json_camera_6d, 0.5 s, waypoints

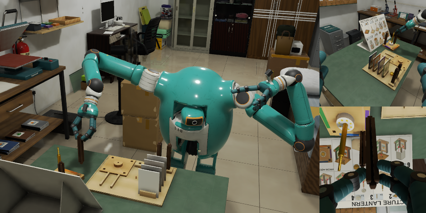R -332 127 1316, -20 93 -31, 97 13 -22, 13, tips 0 -16 145, 12 14 147, -12 14 147. L 342 -34 1250, -91 36 -20, -35 -41 84, 126, tips 0 75 145, 12 -74 147, -12 -74 147. Base. Camera 873, 4 -91 -40
{"right": {"position": [-0.332, 0.127, 1.316], "rotation": [0.161, 0.344, 0.925, 0.967, 0.131, -0.217], "gripper": 0.013, "thumb": [0.000, -0.016, 0.145], "index": [0.012, 0.014, 0.147], "middle": [-0.012, 0.014, 0.147]}, "left": {"position": [0.342, -0.034, 1.250], "rotation": [-0.226, -0.835, -0.501, -0.347, -0.412, 0.843], "gripper": 0.126, "thumb": [0.000, 0.075, 0.145], "index": [0.012, -0.074, 0.147], "middle": [-0.012, -0.074, 0.147]}, "base": [0.000, 0.000, 0.000]}

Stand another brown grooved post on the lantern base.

{"right": {"position": [-0.355, 0.173, 1.328], "rotation": [0.244, 0.362, 0.900, 0.929, 0.180, -0.324], "gripper": 0.000, "thumb": [0.000, -0.005, 0.141], "index": [0.012, 0.006, 0.143], "middle": [-0.012, 0.005, 0.143]}, "left": {"position": [0.342, -0.034, 1.250], "rotation": [-0.226, -0.835, -0.501, -0.347, -0.412, 0.843], "gripper": 0.126, "thumb": [0.000, 0.075, 0.145], "index": [0.012, -0.074, 0.147], "middle": [-0.012, -0.074, 0.147]}, "base": [0.000, 0.000, 0.000]}
